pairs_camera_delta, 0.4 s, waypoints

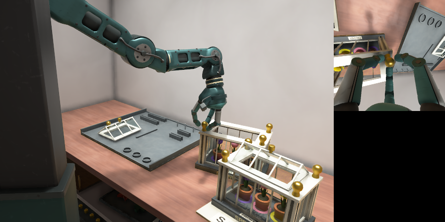R 142 47 1019, -17 81 56, -48 -56 67, 28, tips 0 -22 152, 20 11 153, -19 11 153. Base. Camera 573, 2 -94 -34

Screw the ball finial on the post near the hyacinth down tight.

position x=+0 y=-1 z=+1 rotation rx=+0.8 ry=-45.9 rz=-16.9 grip=-1 thumb thumb_x=+0 thumb_y=+0 thumb_z=+0 index index_x=+0 index_y=+0 index_z=+0 middle middle_x=+0 middle_y=+0 middle_z=+0 | base forward=+0 left=+0 turn_left=+0.0
